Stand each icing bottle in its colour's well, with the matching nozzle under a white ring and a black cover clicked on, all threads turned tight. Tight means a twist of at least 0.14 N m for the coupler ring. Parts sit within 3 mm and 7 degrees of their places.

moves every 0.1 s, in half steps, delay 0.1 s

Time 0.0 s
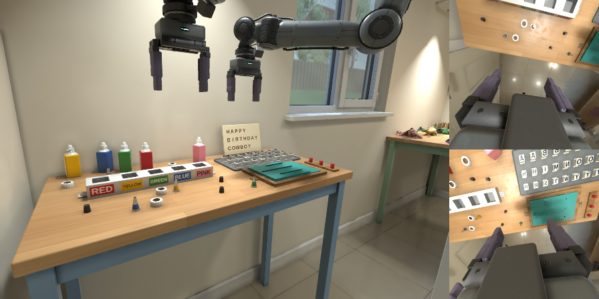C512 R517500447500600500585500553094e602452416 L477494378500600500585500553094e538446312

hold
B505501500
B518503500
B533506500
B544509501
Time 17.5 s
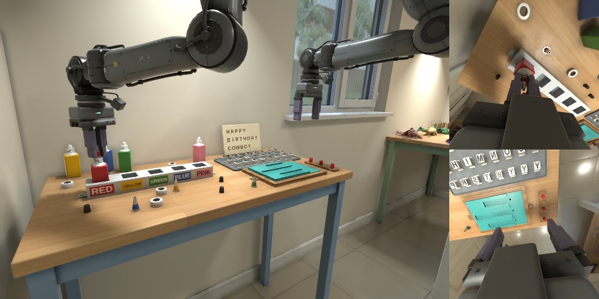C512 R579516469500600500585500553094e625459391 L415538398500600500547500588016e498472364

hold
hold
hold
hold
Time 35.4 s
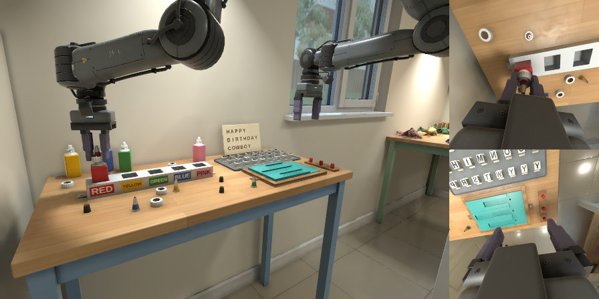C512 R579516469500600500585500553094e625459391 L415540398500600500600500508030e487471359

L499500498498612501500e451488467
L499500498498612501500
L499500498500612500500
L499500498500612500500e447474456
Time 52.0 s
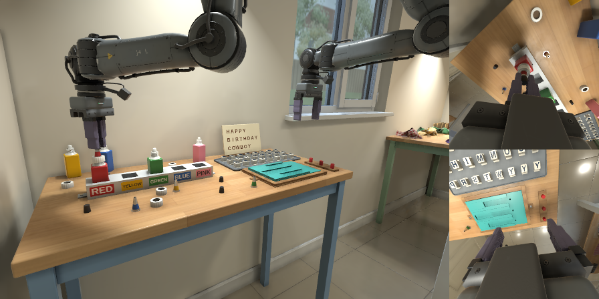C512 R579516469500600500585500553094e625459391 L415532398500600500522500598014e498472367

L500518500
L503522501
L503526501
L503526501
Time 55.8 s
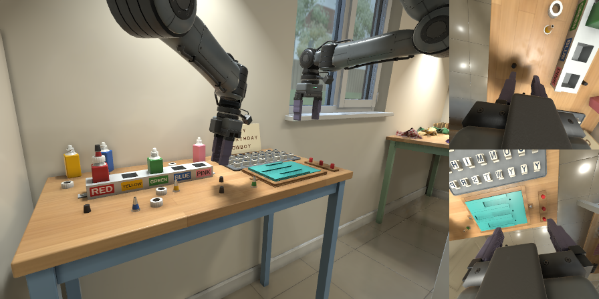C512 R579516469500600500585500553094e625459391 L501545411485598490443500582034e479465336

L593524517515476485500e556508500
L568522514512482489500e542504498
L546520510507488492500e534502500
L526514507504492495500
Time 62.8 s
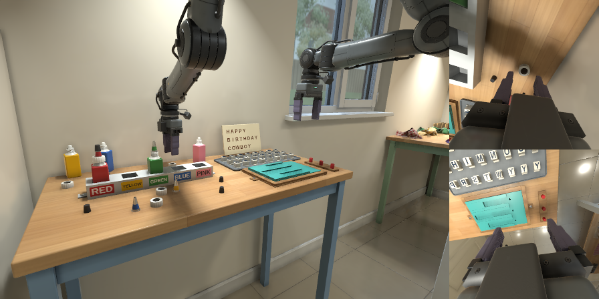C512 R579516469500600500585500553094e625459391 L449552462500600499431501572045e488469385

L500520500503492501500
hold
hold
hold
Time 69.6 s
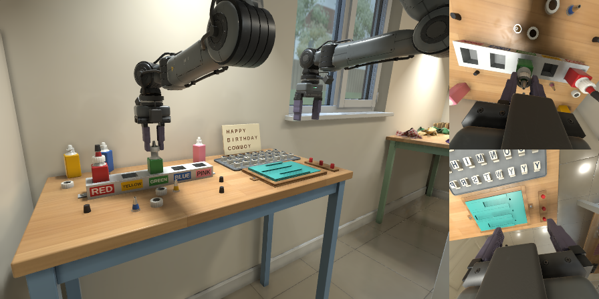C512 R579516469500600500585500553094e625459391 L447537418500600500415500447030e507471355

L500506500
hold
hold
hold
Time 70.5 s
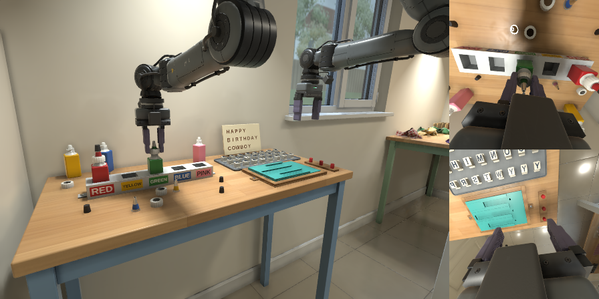C512 R579516469500600500585500553094e625459391 L447539418500600500408500461030e508471356

L501502502500604500500
L500502500502612499500
L501502502500614500500
L501502502500612500500
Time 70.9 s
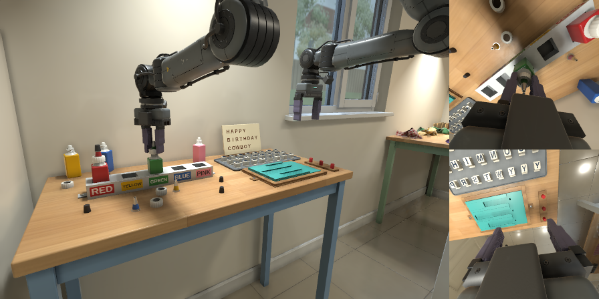C512 R579516469500600500585500553094e625459391 L447539418500600500407500538030e509471354

L500502500500614500500
L501502502500612500500
L500502500500612500500
L500502500502612499500
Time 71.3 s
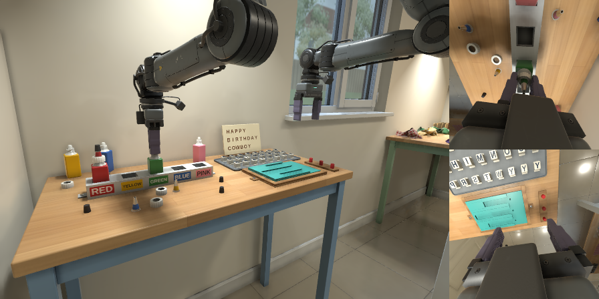C512 R579516468500600500585500553094e625459391 L447539418500600500470500595030e508471353

L502502499500612500500
L503502501500612500500e476502506
L500502500499612498500
L500502500499612498500
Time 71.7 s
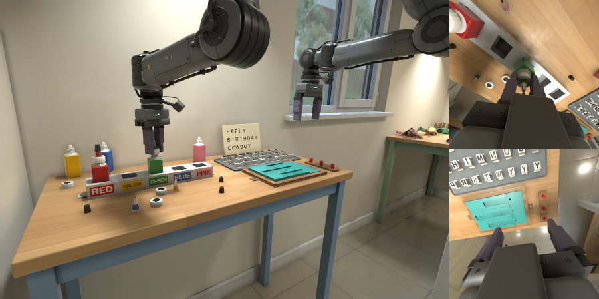C512 R579516469500600500585500553094e625459391 L447539418500600500554500584030e505471354

L502502499500612500500
L502502499500612500500
L500502500500610500500
L500502500500610500500e472500503
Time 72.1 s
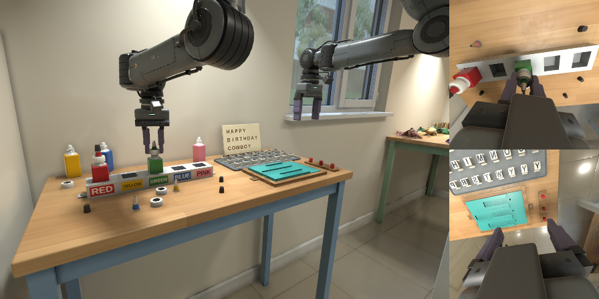C512 R579516469500600500585500553094e625459391 L447539418500600500599500513030e499472355

L502502499500610500500e487500500
L502502499500596500500e494498497
L500502500500580500500e499498498
L500502500500558500500e502500499
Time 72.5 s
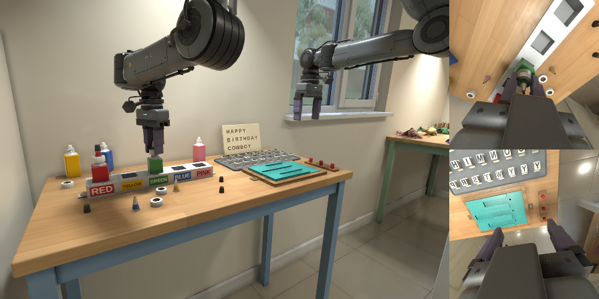C512 R579516469500600500585500553094e625459391 L447540418500600500580500440030e495472355

L502502499500538500500
L502502499500518500500
hold
hold
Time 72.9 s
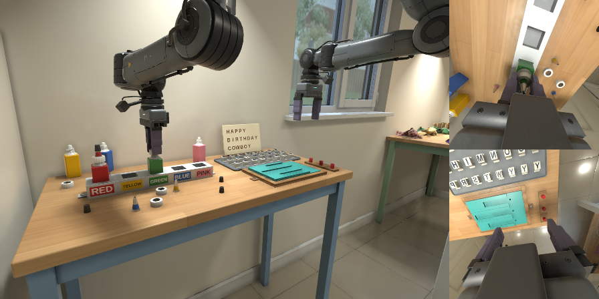C512 R579516469500600500585500553094e625459391 L447540418500600500562500422030e494472355

L500502500500500500510
hold
hold
hold
hold
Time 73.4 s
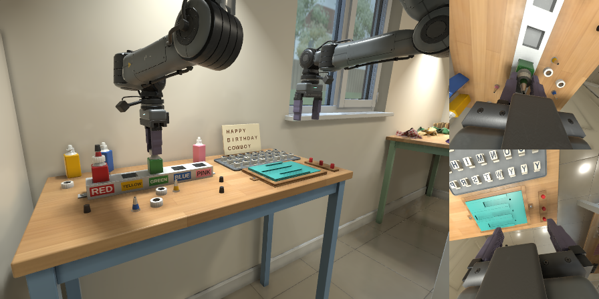C512 R579516469500600500585500553094e625459391 L447540418500600500561500421038e494472355

L500500500500498500500
L500500500500482500500
L500500500500456500500
L500500500500430500500
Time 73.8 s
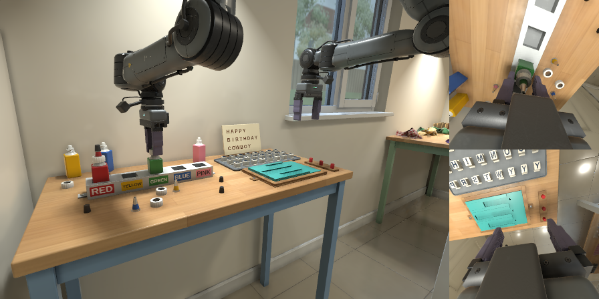C512 R579516469500600500585500553094e625459391 L447540418500600500566500425040e494472355

L500498500500410500500
L500498500500400500500
L500500500500396500500
L500500500498396501500
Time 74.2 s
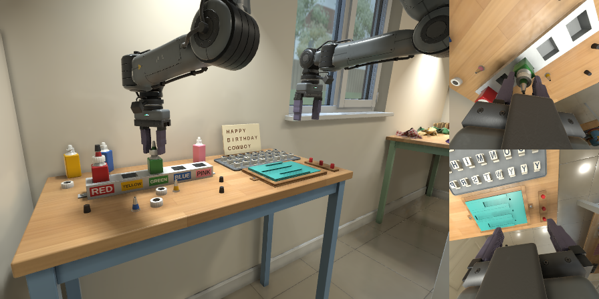C512 R579516469500600500585500553094e625459391 L447540418501600500598499480040e502472355

L500500500498398501500
L500500500501398502500
L500500500501396502500
L500500500500396500500
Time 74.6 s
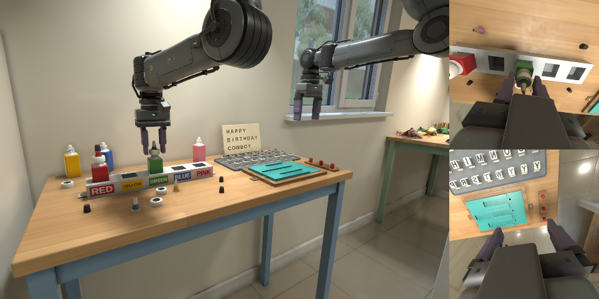C512 R579516469500600500585500553094e625459391 L447540418500600500582500557040e507471354

L498500501500398500500
L500500500500398500500
L500500500498396501500
L500500500498396501500
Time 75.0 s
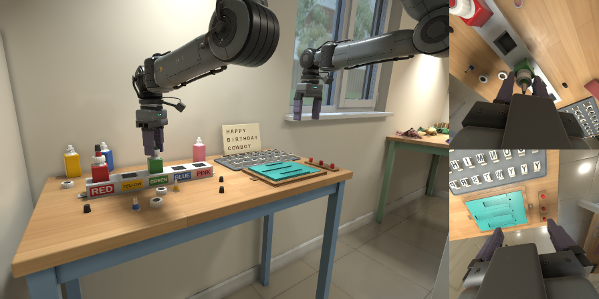C512 R579516469500600500585500553094e625459391 L447540418501600500515500599040e509471354

L498500501500398500500
L500500500500396500500
L500500500500396500500
L500500500499398503500
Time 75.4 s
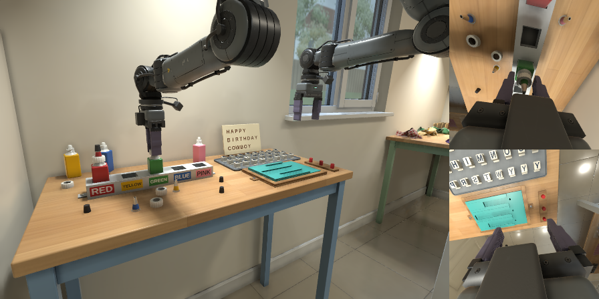C512 R579516469500600500585500553094e625459391 L447540418501600500439501579040e509471355

L500500500498398501500
L500500500500398500500
L501500502500396500500
L500500500500402500500
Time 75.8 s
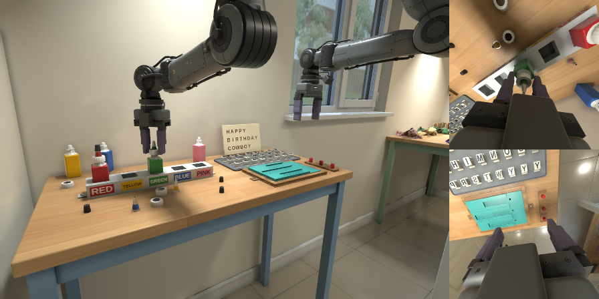C512 R579516469500600500585500553094e625459391 L447540418500600500401500511040e509471358

L499500498498414501500e494502514
L500500500498432501500
L499500498500454500500
L500500500500474500500
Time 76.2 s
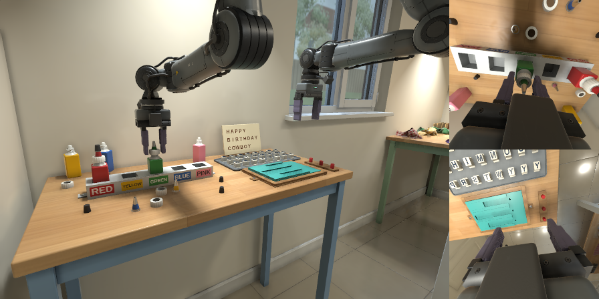C512 R579516469500600500585500553094e625459391 L447540418500600500415500447040e508472362

hold
hold
hold
hold
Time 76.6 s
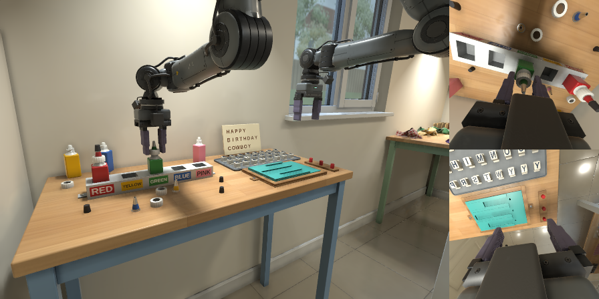C512 R579516469500600500585500553094e625459391 L447540418500600500422500438040e508472364

L500500500500500500484
hold
hold
hold
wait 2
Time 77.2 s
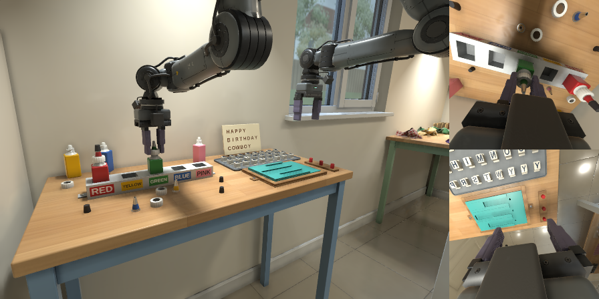C512 R579516469500600500585500553094e625459391 L447540418500600500422500438030e508472364

L500500500500516500500
L500500500500544500492
L500500500500570500500
L500500500500590500500
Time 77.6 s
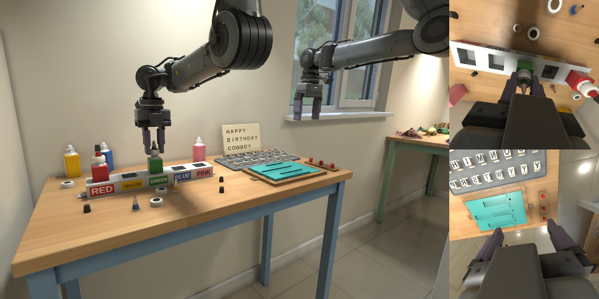C512 R579516469500600500585500553094e625459391 L447540418500600500413500451030e508472362

L500500500499602498500
L500500500499604498500
L500502500502606499500
L502502499502606499500
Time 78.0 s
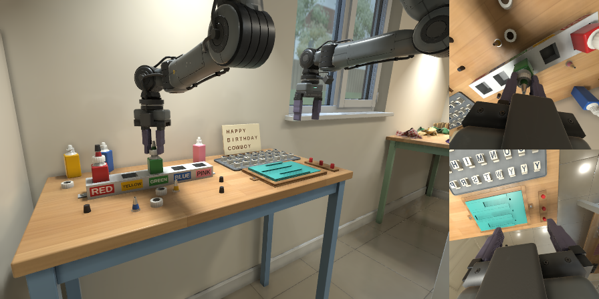C512 R579516469500600500585500553094e625459391 L447540418500600499403500524030e508471357

L503502501500604500500
L503500501500604500500
L503500501499606498500
L500502500499606498500
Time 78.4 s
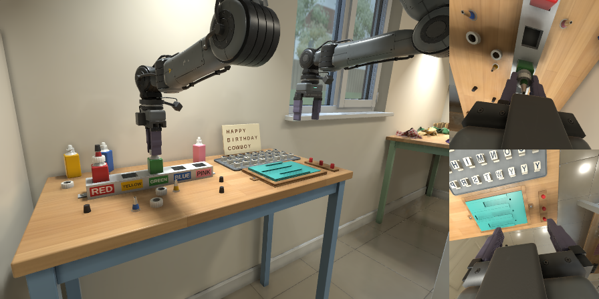C512 R579516469500600500585500553094e625459391 L447540418500600500451500587030e509471354

L500502500500604500500
L502502499500604500500
L502502499500606500500
L500502500499606498500
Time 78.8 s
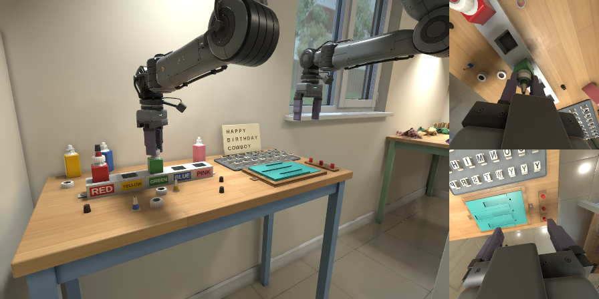C512 R579516469500600500585500553094e625459391 L447540418500600500531500595030e508471353

L500502500499606498500
L502502499500604500500
L502502499500604500500e474502502
L502502499500606500500
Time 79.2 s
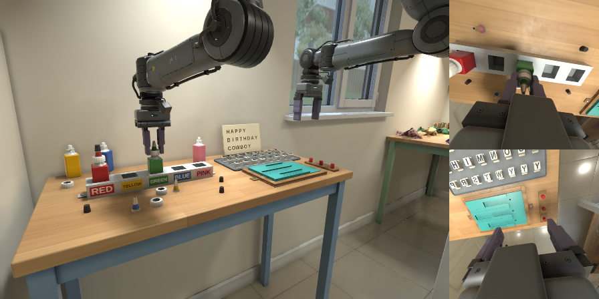C512 R579516469500600500585500553094e625459391 L447540418500600500590500543030e506471353

L500502500500606500500
L500502500500606500500
L500502500500604500500
L500502500500604500500
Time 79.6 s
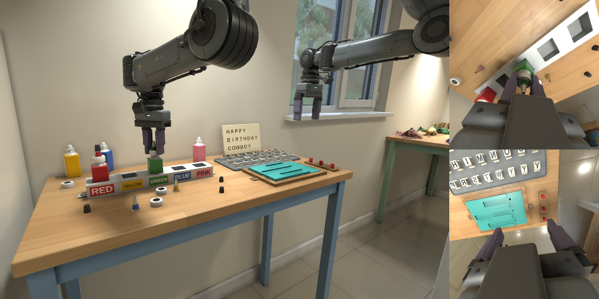C512 R579516469500600500585500553094e625459391 L447540418500600500593500463030e499472354

L500502500500606500500e469500501
L499502498500606500500e488500502
L500502500500598500500e497500499
L500502500500586500500e495498498
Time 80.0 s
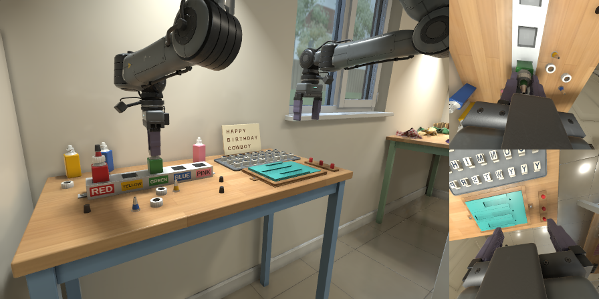C512 R579516469500600500585500553094e625459391 L447540418500600500536500407030e493472354

L500502500500568500500e494498497
L500500500500548500500
L500500500500528500500e499498498
hold
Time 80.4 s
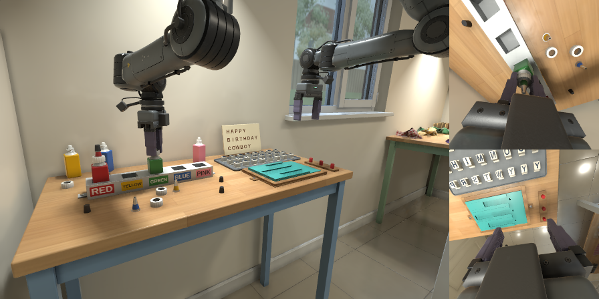C512 R579516469500600500585500553094e625459391 L447540418500600500483500401030e492471354

hold
hold
L500500500500500500510
hold
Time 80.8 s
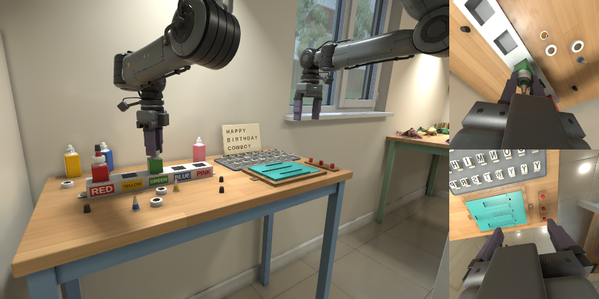C512 R579516469500600500585500553094e625459391 L447540418500600500478500402030e493471354

hold
hold
L500500500500494500500
L500500500500470500500
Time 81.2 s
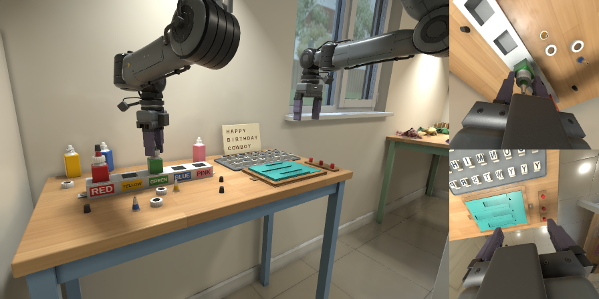C512 R579516469500600500585500553094e625459391 L447540418500600500479500402040e493471354

L500500500500442500500
L500500500500418500500
L500500500500402500500
L502500499500396500500
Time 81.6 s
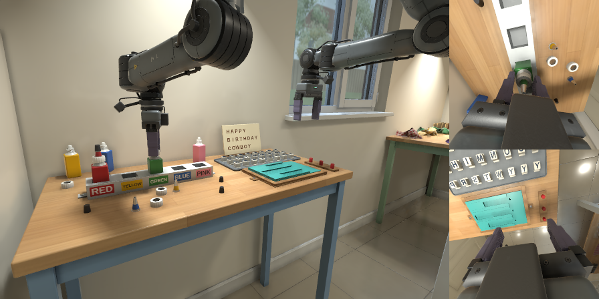C512 R579516469500600500585500553094e625459391 L447540418500600500529500404040e498472355

L500500500500396500500
L500500500500396500500
L500500500498394501500
L500500500498394501500
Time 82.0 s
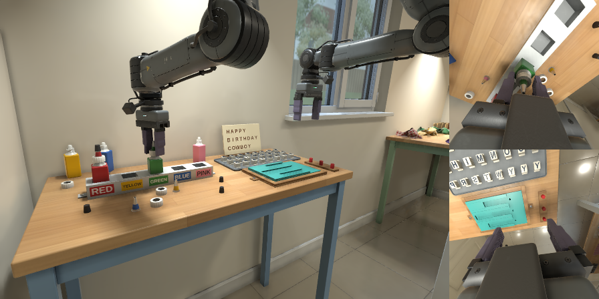C512 R579516469500600500585500553094e625459391 L447541418501600500590499456040e505471354

L500500500501396502500
L500500500501396502500
L500500500498396501500
L498498501500396500500
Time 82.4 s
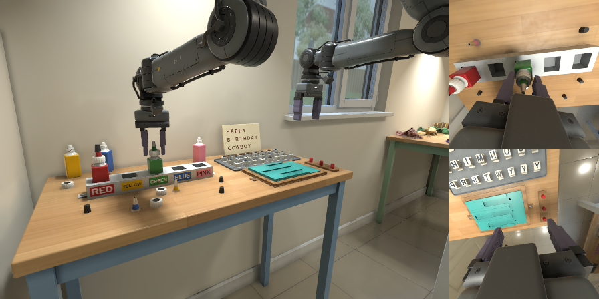C512 R579516469500600500585500553094e625459391 L447541418500600500594500535040e508471353

L498500501500396500500
L502500499500406500500
L500500500500422500500
L500500500500442500500
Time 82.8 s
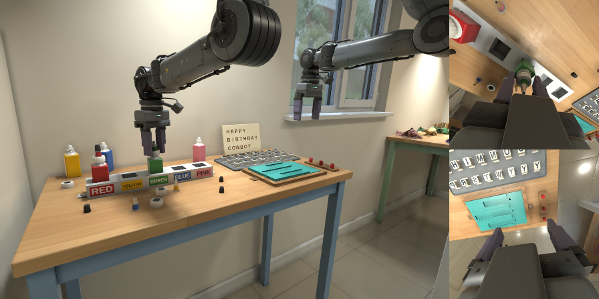C512 R579516469500600500585500553094e625459391 L447540418500600500544500590040e510471354

L500500500498464501500
L500500500498482501500
hold
hold
